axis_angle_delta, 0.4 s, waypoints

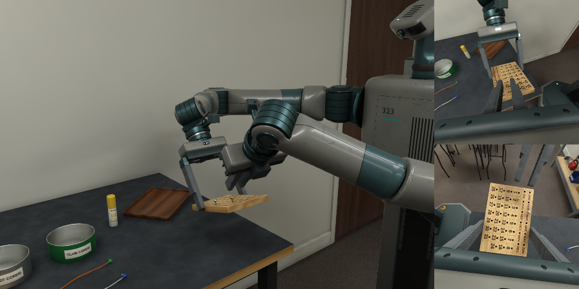R 593 -277 139, 12 60 -79, 98 -20 0, 120. L 633 -190 219, -31 -66 -69, -93 36 7, 20. Camera 1237 386 545, -66 -70 -27, -72 69 -2

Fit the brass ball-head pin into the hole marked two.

right position: -2.3 -10.2 -1.1; rotation: -0.29 0.22 -0.93 14.3; gripper: 10.3
left position: 3.2 7.9 5.8
